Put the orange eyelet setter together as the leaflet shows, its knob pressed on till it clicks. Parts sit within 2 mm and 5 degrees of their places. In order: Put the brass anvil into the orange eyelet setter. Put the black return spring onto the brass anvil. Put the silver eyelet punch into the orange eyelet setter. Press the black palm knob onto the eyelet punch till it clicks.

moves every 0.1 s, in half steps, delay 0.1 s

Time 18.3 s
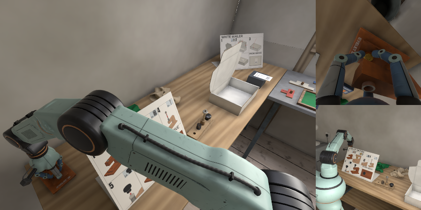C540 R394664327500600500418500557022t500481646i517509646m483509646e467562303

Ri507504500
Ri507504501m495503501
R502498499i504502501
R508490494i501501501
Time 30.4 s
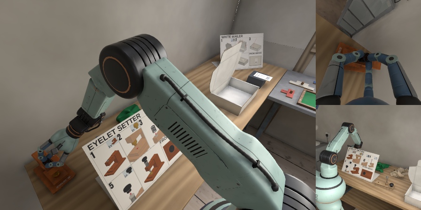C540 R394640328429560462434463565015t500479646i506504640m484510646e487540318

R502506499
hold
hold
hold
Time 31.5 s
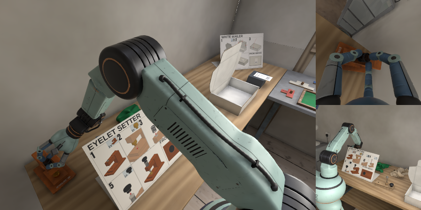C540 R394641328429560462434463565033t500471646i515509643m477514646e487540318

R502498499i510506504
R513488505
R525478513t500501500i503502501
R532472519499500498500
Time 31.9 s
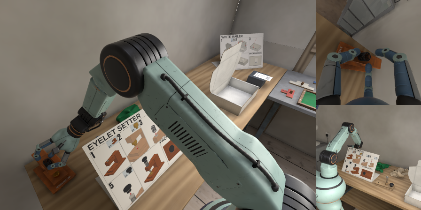C540 R396638329429560462434463565043t500470647i525514646m474515646e489537319

R535470520498502496500i501501500
R544460527500506496500
R556450533501508493500
R566440541500510491500
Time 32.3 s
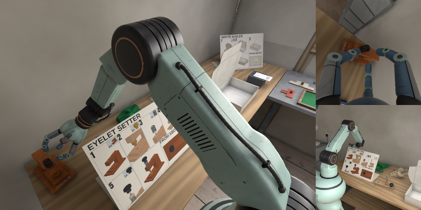C540 R406630335430562465435465568044t500470647i525515646m474515646e497529318

R570434546500512491500
R571434548503512492500
R571434548505512491500
R573436549505514491500
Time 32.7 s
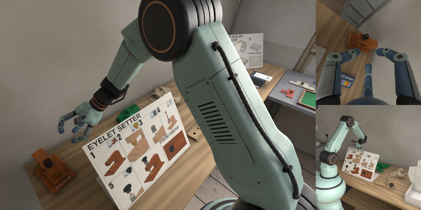C540 R422616345431567473440467573044t500470647i526515646m474515646e510517315

R577438547506514493500
R579442546507514495500
R583446545508514494500
R586450543508514494500
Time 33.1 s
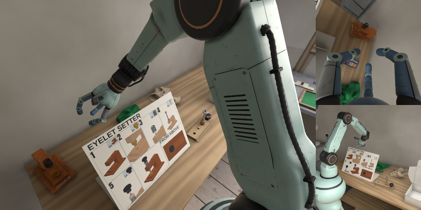C540 R439603356431570484447465577044t500470647i526515646m474515646e523507309

R589452540508514494500
R591460539509514492500
R595468537509514492500
R599474538509512492500
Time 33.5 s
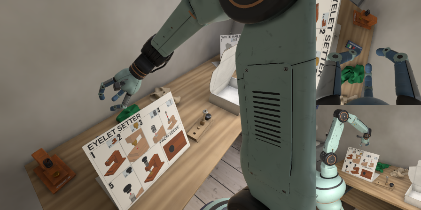C540 R459594364433574496454462580044t500470647i526515646m474515646e534501301

R602480534508512492500
R603490532507512491500
R603498532508510488500
R603504532507510486500
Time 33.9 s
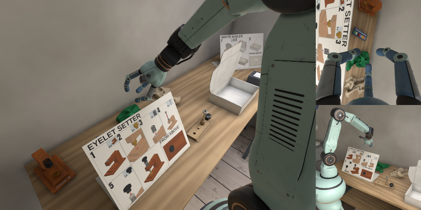C540 R482592372438578506458460582044t500470647i526515646m474515646e541498296

R605512531505510487500
R602520530503510486500
R599526531502508484500
R597532532501506482500
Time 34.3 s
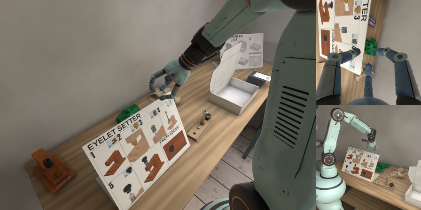C540 R504596378446583512460462583044t500470647i526515646m474515646e544498297

R595536533500508480500
R594544536499508478500
R592548536498506479500
R589554540495506478500
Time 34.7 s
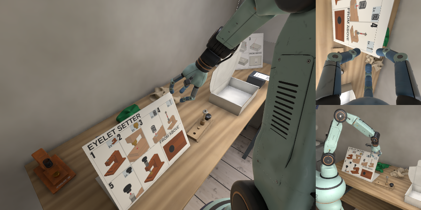C540 R525605386459590514459468586044t500470647i526515646m474515646e547501304

R584556542494506476500
R579562542493504475500
R578564545493504473500
R573566547492504471500
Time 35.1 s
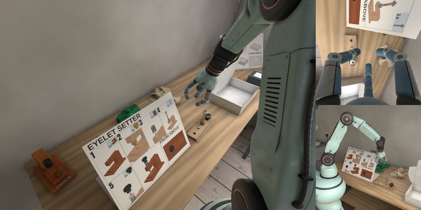C540 R541616393473596510458479588044t500470647i526515646m474515646e550505314

R568568547490504472500
R560566548489504474500
R552562545490502476500
R538548533494502481500
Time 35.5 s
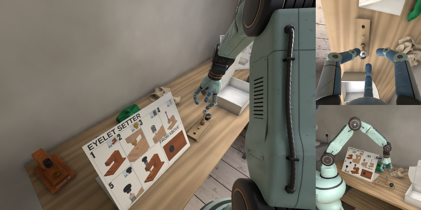C540 R557631404494600502457496590044t500470647i526515646m474515646e553518333

R523532523496502486500
R511514510
hold
hold
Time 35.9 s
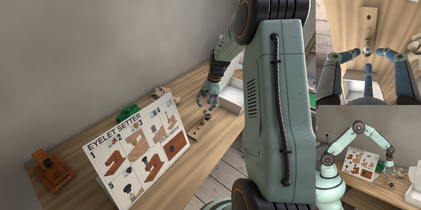C540 R561635407499600500458500591044t500470647i526515646m474515646e553522337

hold
R499514498
R498528496
R500538496
R500538496t500506500i496497501m504497501
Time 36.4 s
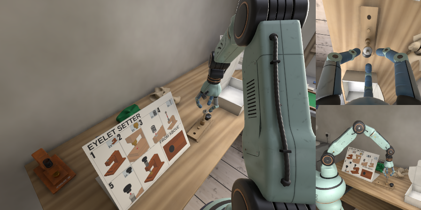C540 R560639406500600500458500591044t500470647i526515646m474515646e553524339

R499530498t500512500i490494501m509494501
R499522498t500512500i490494500m510494500
R500512500i490494500m511494500
Rt500504498i494496497m506497497
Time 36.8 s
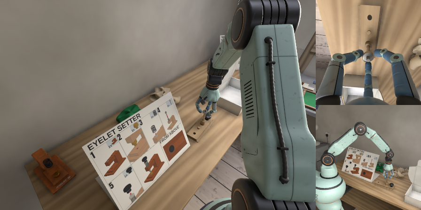C540 R560645406500600500458500591025t500481647i518510647m481511647e553526341

Rt500507496i490494494m509495495
Rt500512494i485492491m514492492
R500498500t500511495
R500482500i487493493
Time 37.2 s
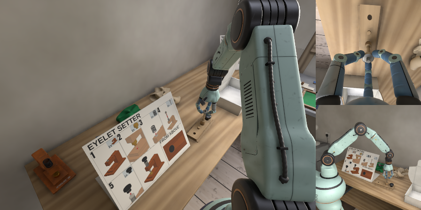C540 R560646406500600500458500591022t500482646i516509646m482510646e553526341

R500466500
R500456500
R497450499
R489436494
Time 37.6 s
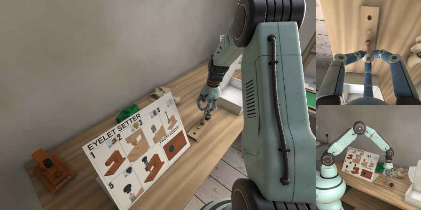C540 R560638406500600500458500591022t500482646i516509646m482510646e553521337

R477426486
R461418475
R448414466
R439414461
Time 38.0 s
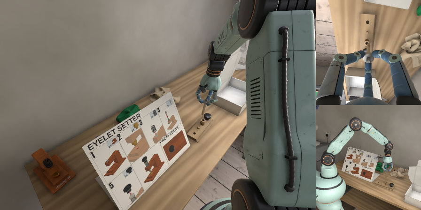C540 R554622402500600501458499591022t500482646i516509646m482510646e549512326

R437418460
R432424460
R428426459
R426432456
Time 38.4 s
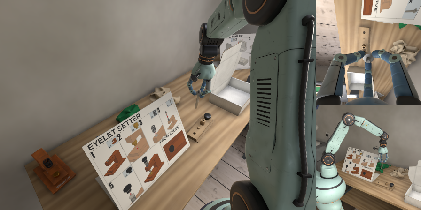C540 R540604393500600501458499591022t500482646i516509646m482510646e544504313

R424434455
R419438454
R417442455
R415448454
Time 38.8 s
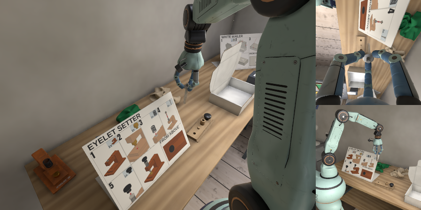C540 R523590383500600501458499591022t500482646i516509646m482510646e540500301

R410452454
R408458455
R406462454
R403470453
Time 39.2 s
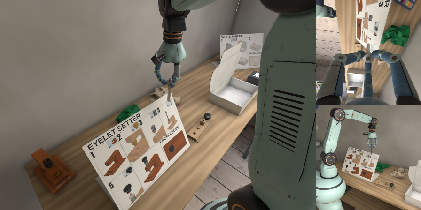C540 R504580373500600501458499591022t500482646i516509646m482510646e537498295

R401476453
R401486453
R400494454
R398500455
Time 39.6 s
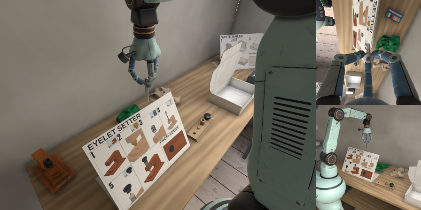C540 R482576363500600501458500591022t500482646i516509646m482510646e532499294

R398506457
R398514457
R399522459
R402528460
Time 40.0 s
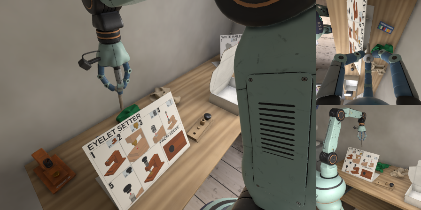C540 R460577353500600500458500591022t500482646i516509646m482510646e523503296

R402534460
R403538461
R403544463
R408548464i488492494m514492493
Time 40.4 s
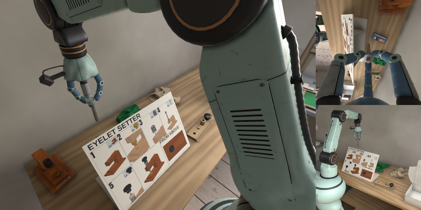C540 R439585344500600500458500591022t500482646i516509646m482510646e509509299

R408552464
R409554465500500500500
R411556466
R412560468
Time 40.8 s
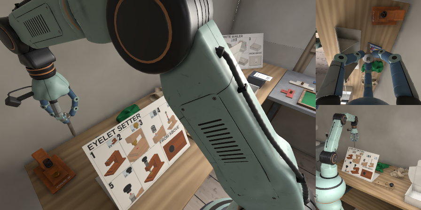C540 R419596337501600500458500591022t500482646i516509646m482510646e494520300

R414560467
R419560470
R426558471
R443546479
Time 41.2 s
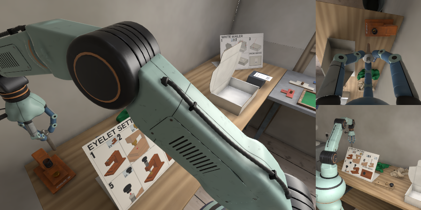C540 R401609330501600500458500591022t500482646i517509646m482510646e479536300

R461532486
R482514495
R495504498
hold
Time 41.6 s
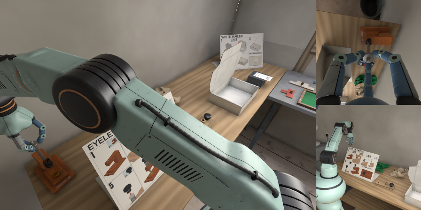C540 R394615327501600500458500591022t500482646i517509646m482510646e475542299

hold
R502506504499500503500
R502514506497500503500
R502522506
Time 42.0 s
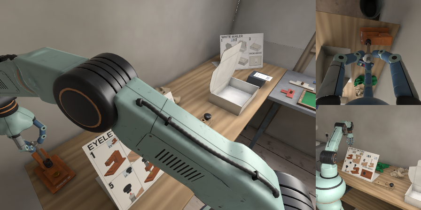C540 R394616327499600499458500591022t500482646i517509646m482510646e476541300

R501528502
R500530500
R500528500
R500522500
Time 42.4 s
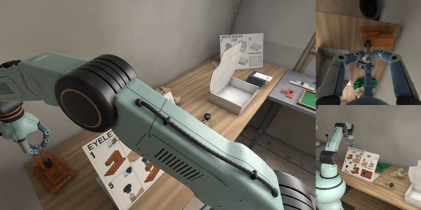C540 R394623328499600499458501591022t500482646i517509646m482510646e475543300

R500520500
R500522500
R500530500
R500540500
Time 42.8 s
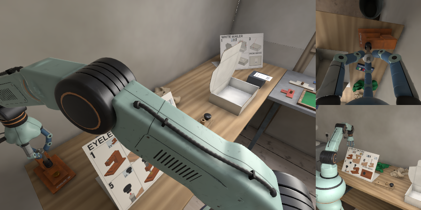C540 R394628328499600499458501591022t500482646i517509646m482510646e474545301

R501548502
R501546502
R500536500
R500524500i488494494m513492493
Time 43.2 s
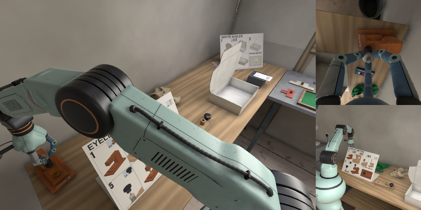C540 R394637328499600499458501591022t500482646i517509646m483510646e473548302

R500516500
hold
hold
hold
Rt500505498i494497497m507496497
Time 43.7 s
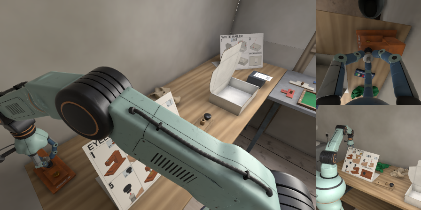C540 R394639327499600499458501591022t500481646i517509646m482509646e472549302

Rt500501500i499500500m501500500
R499500503t500498500i502501500m498501500
Rt500496500i503502500m496502500
R501502502t500491500i508505500m493504500
Rt500491500m494504500
Ri505503500
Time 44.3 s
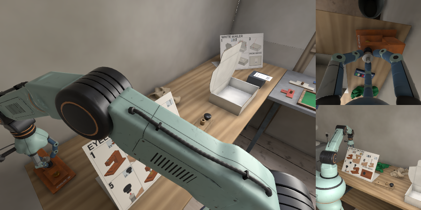C540 R394639328499600499458501591035t500474647i522512647m478512646e472549302

Rt500498500
R499498498
R499482498t500501500
R500466500t500494500i506504500m495504500
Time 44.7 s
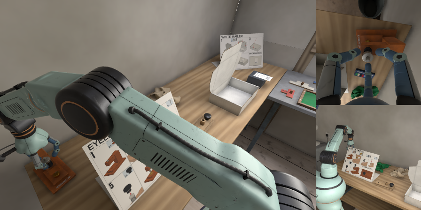C540 R394639328499600499458501591042t500470647i525514647m475514646e473548301

R503462501501498502500t500492500i507504500m493504500
R503462503501498506500t500493500m494504500
R513448505502500514500
R528432510503500523500
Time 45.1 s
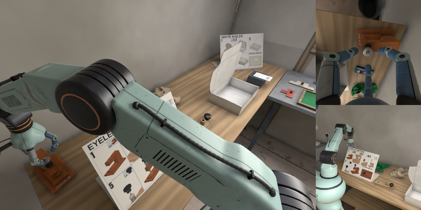C540 R394630328495600499457499590056t500463647i531518647m469518646e477539301

R548422516504500524500
R565420524505502526500
R577426528507502525500
R584432529507500521500
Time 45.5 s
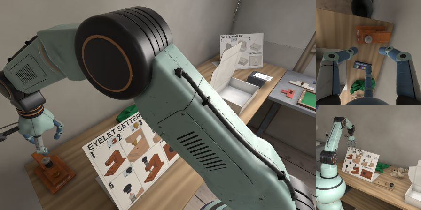C540 R405614332476597503459487590058t500463647i532518647m468519647e497517298

R590440531508500518500
R593450534507502517500
R596456535506502515500
R598462534507502512500
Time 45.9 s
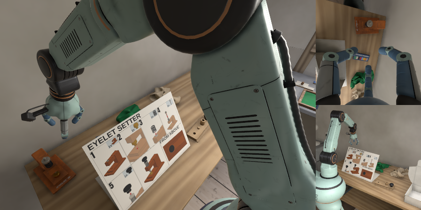C540 R425601339462592509463476590058t500463647i532518647m468519647e518504294

R600468535507502512500
R601474537507502510500
R602480539508502508500
R602486539507502506500
